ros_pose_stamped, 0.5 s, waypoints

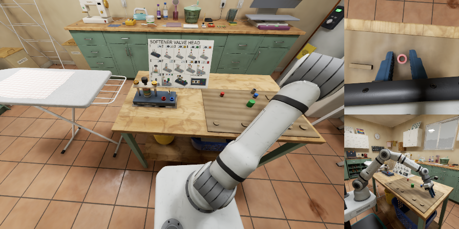R 458 -590 23, 3 -51 -86, -100 -6 0, 26. Base. Camera 0 146 527, 63 -3 -77, -5 -100 0
pose: {position: {x: 0.4579, y: -0.5897, z: 0.0235}, orientation: {x: 0.701, y: -0.663, z: 0.189, w: 0.182}}
gripper: {position: 0.0257}
base: {forward: 0.0000, left: 0.0000, turn_left: 0.000}

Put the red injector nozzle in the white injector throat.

pose: {position: {x: 0.4579, y: -0.5897, z: 0.0215}, orientation: {x: 0.701, y: -0.663, z: 0.189, w: 0.181}}
gripper: {position: 0.0000}
base: {forward: 0.0002, left: 0.0000, turn_left: -0.001}
